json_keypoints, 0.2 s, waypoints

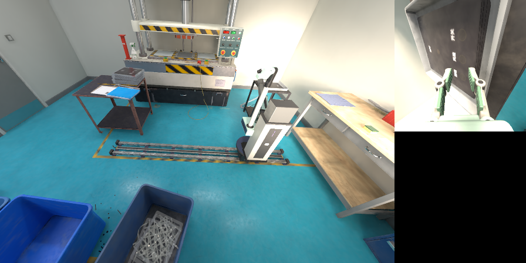R 1041 -336 822, 4 -68 -74, -4 73 -68, 36. Base. Camera -1320 864 1744, 72 -2 -69, 2 -100 5
{"arm": {"points": [1036.2, -255.0, 910.5, 1042.0, -356.7, 841.2, 1039.7, -315.5, 803.3]}, "base": [0.0, 0.0, 0.000]}

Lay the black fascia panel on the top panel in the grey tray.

{"arm": {"points": [1034.7, -227.8, 940.8, 1040.9, -334.0, 878.6, 1038.8, -295.5, 837.9]}}
